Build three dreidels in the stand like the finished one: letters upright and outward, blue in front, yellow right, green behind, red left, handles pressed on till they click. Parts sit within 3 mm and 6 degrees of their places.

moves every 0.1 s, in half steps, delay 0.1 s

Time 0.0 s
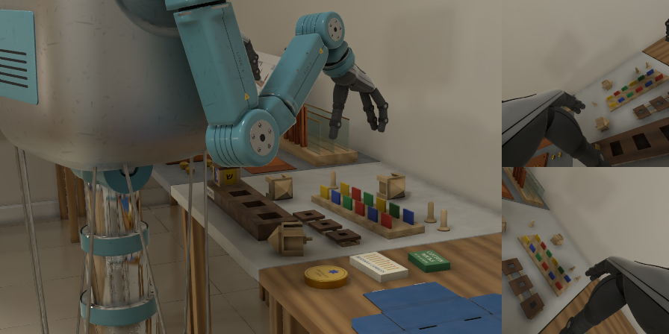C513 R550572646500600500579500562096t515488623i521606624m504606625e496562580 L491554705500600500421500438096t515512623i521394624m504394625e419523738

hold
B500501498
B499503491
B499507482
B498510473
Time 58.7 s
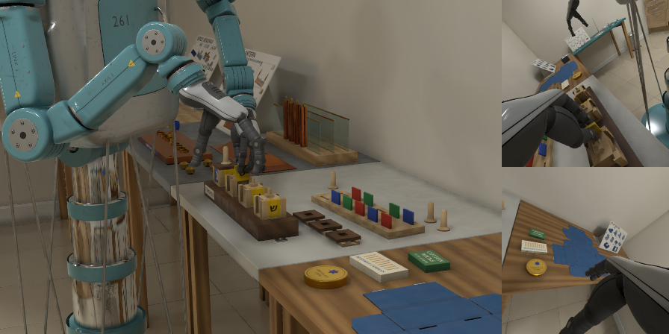C513 R490572582500600500589500455096t515488623i521606624m504606625e408562602 L493607716489599489461506592001t515462624i521447626m504446625e477509793

Lt500497499i500502499m500501499
L501500498t500501500i500499500m500499500
Lt500501500i500498500m500498500
Lt500502500i500498500m500498500
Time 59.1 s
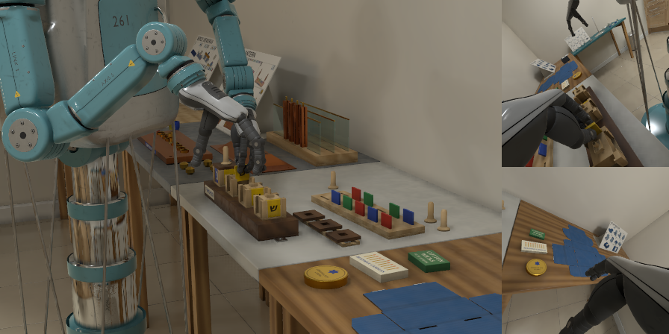C513 R490572582500600500589500455096t515488623i521606624m504606625e408562602 L493607716489599489461505592003t515464624i521446626m503445625e477509793

Lt500502500i500498500m500497500
Lt500503500i500497500m500496500
Li500494500
Lt500501500i500495500
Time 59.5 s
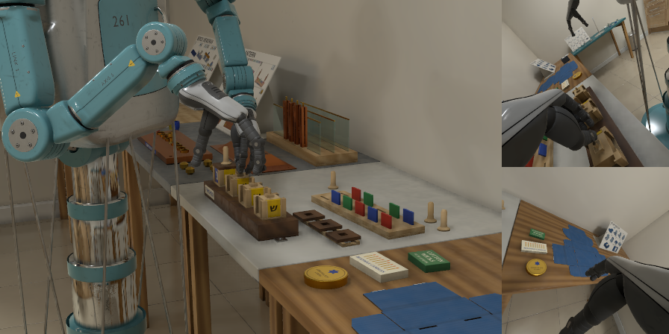C513 R490572582500600500589500455096t515488623i521606624m504606625e408562602 L493607716489599489461505592009t515466624i521444626m503442625e477510793

Li500497500
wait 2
L501500498
L501498498
L501492498
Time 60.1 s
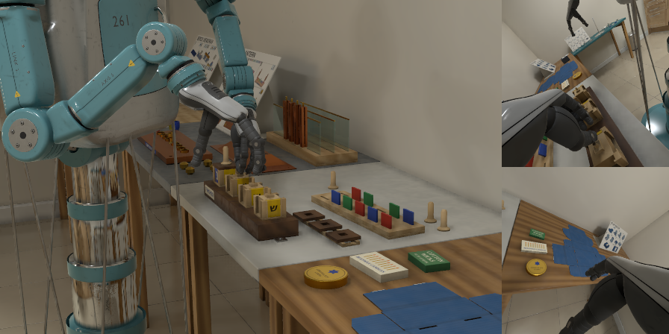C513 R490572582500600500589500455096t515488623i521606624m504606625e408562602 L493607716489599489461505592012t515467624i521440626m503440625e477510792

L501480498
L503466499m501499500
L513454493500496500500
L528446485500490500500
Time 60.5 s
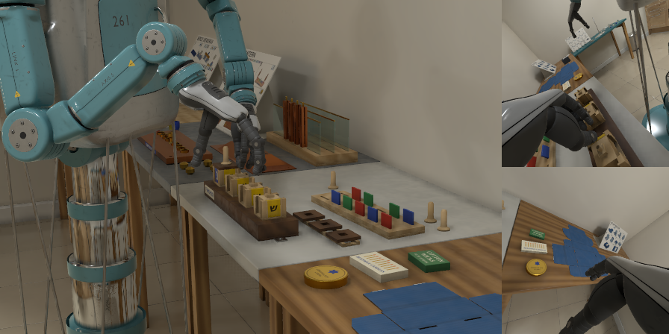C513 R490572582500600500589500455096t515488623i521606624m504606625e408562602 L493602716489599489461506592012t515467624i521440626m504440625e478507793

L549446475500484500500
L568450468500478500500
L585448461500472500500
L592444457500468500500
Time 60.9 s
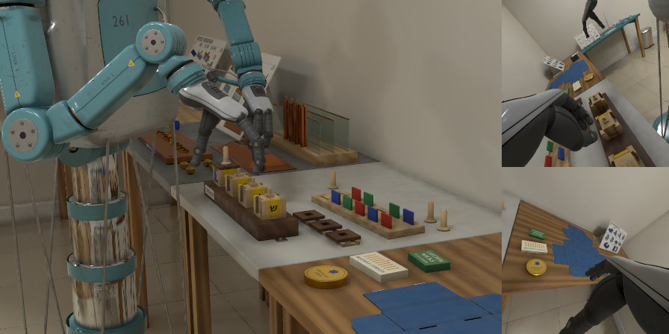C513 R490572582500600500589500455096t515488623i521606624m504606625e408562602 L503592711490599488452505587013t515467624i521440626m504439625e480503793

L584448460500470500500
L567456465498476499500
L549470475499484497500
L530482486501490498500
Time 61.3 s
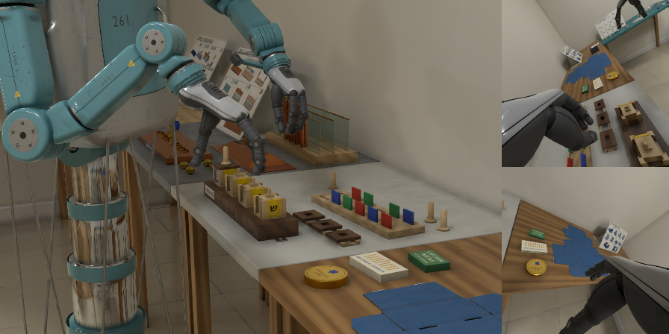C513 R490572582500600500589500455096t515488623i521606624m504606625e408562602 L520581703492599486434505575013t515467624i521440626m504439625e482510791

L513492493
L504498497
hold
hold
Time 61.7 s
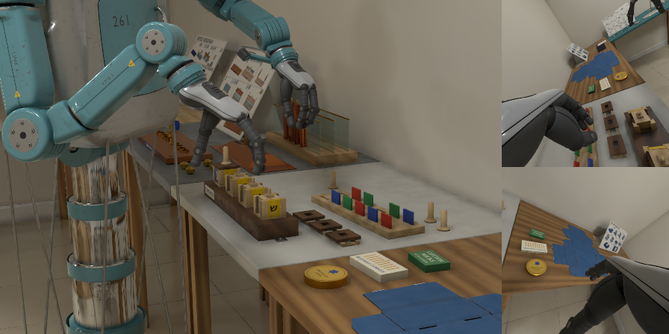C513 R490572582500600500589500455096t515488623i521606624m504606625e408562602 L524578701493599487431505572013t515467624i521440626m504439625e482514789

B500500504
B499501515
B499502530
B498502544
B497503556
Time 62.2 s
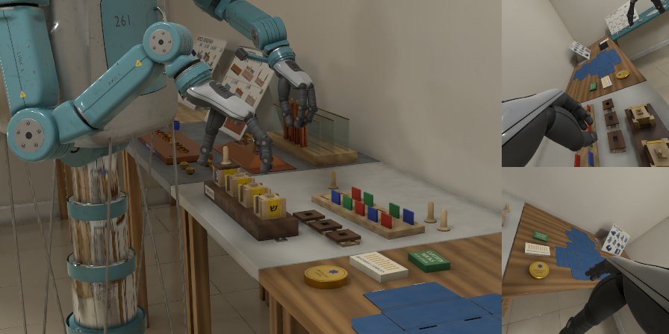C513 R494572586500600500591500460096t515488623i521606624m504606625e411562602 L523578706494599486428505569013t515467624i521440626m504439625e477514792

B497503564
B497503568
B497503569
B497504566
